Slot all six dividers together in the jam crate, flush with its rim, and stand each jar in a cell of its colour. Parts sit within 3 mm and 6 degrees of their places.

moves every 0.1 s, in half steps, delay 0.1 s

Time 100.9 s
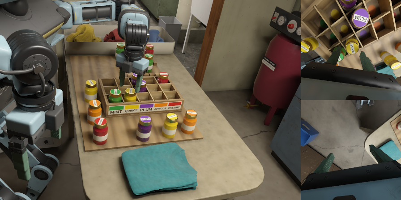C534 R461612354499600500521500598110e393552317 L500647483500600500589500454058e485595558

L424498442e531492448
L419500438e534486437
L420502439
L425508443
L444514459
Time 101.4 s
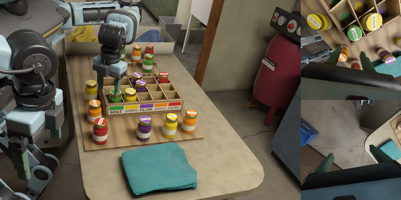C534 R461611354500600500521500598110e393551317 L480646467501600500589499454058e493592543

L465516474
L484510489
hold
hold
L502518499498502501500
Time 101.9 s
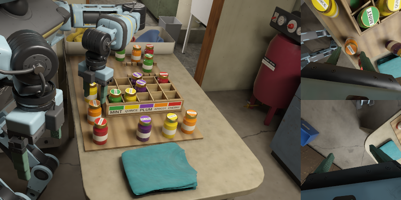C534 R461612354499600500521500598110e394552317 L471648461500600500589500454058e497593533

L501536497
L500536500
L500524500
hold
hold
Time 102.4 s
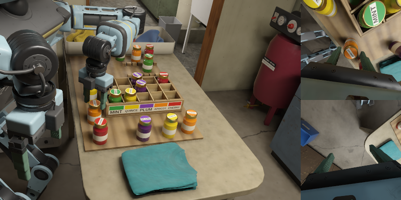C534 R461612354499600500521500598110e393552317 L472655460500600499588500453058e497598534

L500500500500500500476
hold
L500502500
hold
hold
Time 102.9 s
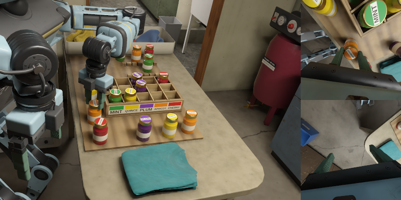C534 R461612354499600500521500598110e393552317 L472655460500600499588500453042e497598534

hold
L500482500
L500458500
L504430502
L507412507e494444513
L521410522e485442533
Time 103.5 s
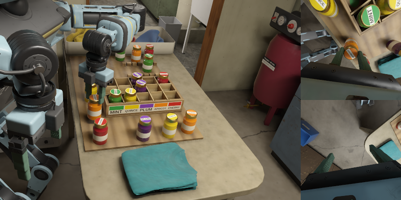C534 R461612354499600501521500598110e393552317 L472647460500600499588500453042e497594534

L535420542
L550438561
L560460573
L565478578
L566490579
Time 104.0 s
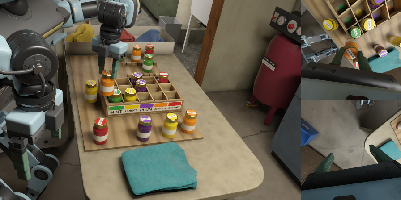C534 R461612354499600501521500598110e393552317 L482628473500600499588500453042e489585550

L569496580
L569498580502500499500e456510558
L569498580e460506549
L567498581e463510542
L567500581e467510534
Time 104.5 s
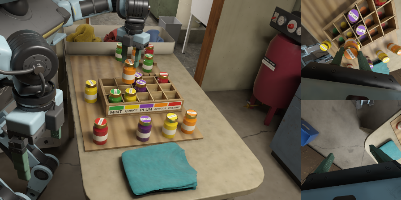C534 R461612354499600501521500598110e393552317 L500627495499600500588500453042e477589567

L566502579e472508527
L565502575e479506520
L560506571e485506514
L545510554502500499500
L528512534
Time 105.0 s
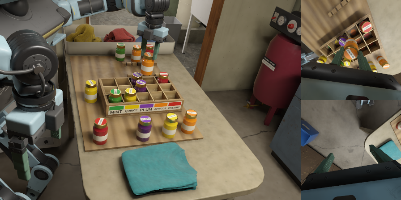C534 R461612354500600501521500598110e393552317 L518628517499600500588501453042e470591574

L514506515
hold
hold
hold
L499522498
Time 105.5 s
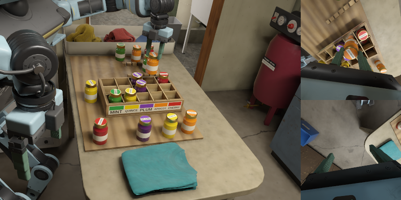C534 R461612354500600500521500598110e393552317 L522630522500600501588501453042e469592575

L499546498498498501500
L500558500
L500560500
L500562500
L500560500
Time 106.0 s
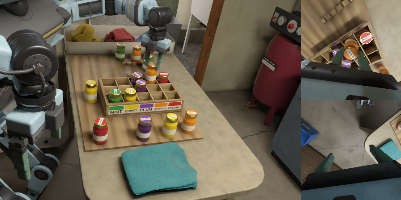C534 R461612354499600500521500598110e393552317 L522643521499600500589501454042e468596576

L500550500
L498538501e498502501
L498522501
L500510500499500498510
L500504500500500500509
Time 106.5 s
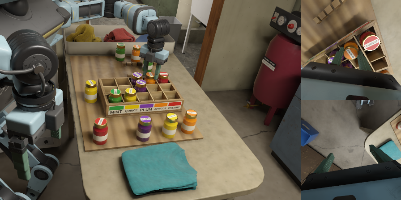C534 R461612354500600500521500598110e393552317 L522654522499600500589501454042e467598576

hold
hold
hold
L499498498
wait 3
L500480500
